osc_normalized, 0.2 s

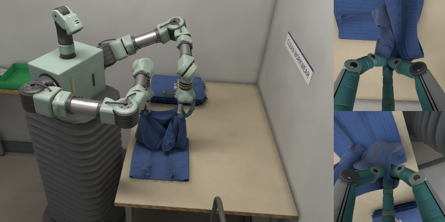R 302 155 1033, -1 0 -100, -89 46 1, 4, tips 0 -14 145, 6 1 147, -10 2 146. L 471 239 1035, 0 1 -100, -87 50 0, 3, tips 0 4 146, 10 -7 144, -8 -9 147. Base. Camera 974 -894 1936, -38 72 -58, 87 49 4

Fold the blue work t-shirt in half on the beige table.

[0.027, -0.059, -0.063, 0.039, 0.018, -0.001, 0.63, 0.000, 0.000, 0.000, 0.000, 0.000, 0.000, 0.000, 0.000, 0.000, 0.028, -0.064, -0.069, 0.039, 0.018, -0.001, 0.60, 0.000, 0.000, 0.000, 0.000, 0.000, 0.000, 0.000, 0.000, 0.000, 0.000, 0.000, 0.000]
